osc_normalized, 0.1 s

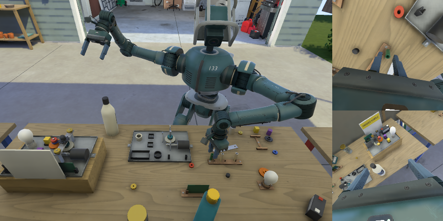R 426 -467 408, 72 7 -69, 10 -100 0, 110. L 404 206 55, 0 0 -100, -63 -77 0, 30. Base. Camera 1009 275 743, -69 -38 -61, -49 87 2

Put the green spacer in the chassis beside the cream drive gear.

[0.000, 0.000, 0.000, 0.000, 0.000, 0.000, -1.00, 0.000, 0.002, -0.029, 0.000, 0.000, 0.000, 0.45, 0.000, 0.000, 0.000]
